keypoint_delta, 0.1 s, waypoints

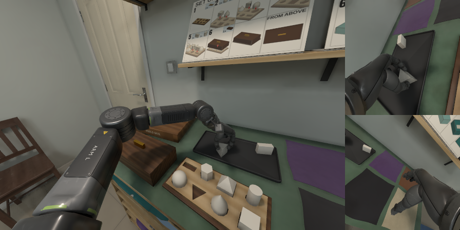R 464 146 22, 0 100 0, 56 0 83, 96, tips 15 -12 123, 21 106 124, 4 106 125, -13 107 122, -28 104 102. L 201 382 420, 0 100 2, -99 0 -17, 32, tips 15 -20 124, 24 -65 126, 6 -68 125, -10 -40 66, -21 -39 59. Base. Head 34 17. Camera 430, -4 43 90, 100 10 0

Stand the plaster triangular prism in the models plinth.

R500500500501500499501500499 L499500502506500498497499496t500498500i499508499m500500500r500500499l500500500 B500500501 E504500
